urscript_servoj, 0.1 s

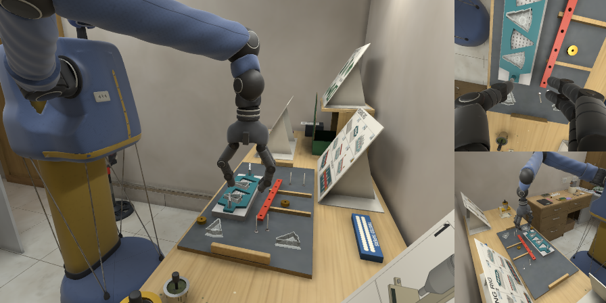R joints 114 36 -119 94 -74 19 137, 828 -263 125, -2 1 -100, 99 14 -2, 63, tips 0 -44 177, 15 42 178, -15 42 178. Torso joints 599. Base. Camera 994 -902 428, -31 90 -31, 95 32 -2
servoj([1.9918, 0.6270, -2.0852, 1.6333, -1.2977, 0.3318, 2.3885])
rq_move(149)
set_thumb([0.000, -0.044, 0.177])
set_index([0.015, 0.042, 0.178])
set_middle([-0.015, 0.042, 0.178])
set_torso([0.599])
set_base([0.000, 0.000, 0.0000])

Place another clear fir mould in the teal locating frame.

servoj([1.9838, 0.6018, -2.1201, 1.4961, -1.2949, 0.3616, 2.1716])
set_index([0.015, 0.041, 0.178])
set_base([0.000, 0.000, -0.0003])
